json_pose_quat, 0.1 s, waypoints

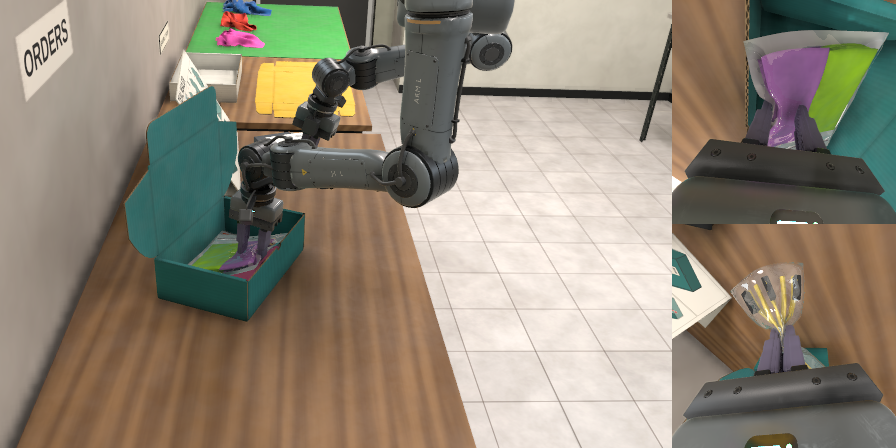R 280 -269 162, 26 -3 -97, -94 24 -26, 8. L 340 54 90, 10 -5 -99, 97 -24 11, 33. Base. Camera 79 1286 863, 7 -87 -49, -99 -10 5
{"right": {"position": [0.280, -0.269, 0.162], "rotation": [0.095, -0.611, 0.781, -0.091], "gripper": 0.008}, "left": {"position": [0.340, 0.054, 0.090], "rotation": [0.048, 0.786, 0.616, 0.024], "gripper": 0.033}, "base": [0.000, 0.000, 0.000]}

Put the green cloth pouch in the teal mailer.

{"right": {"position": [0.280, -0.270, 0.162], "gripper": 0.006}, "left": {"position": [0.342, 0.057, 0.119], "rotation": [0.072, 0.785, 0.615, 0.034]}}
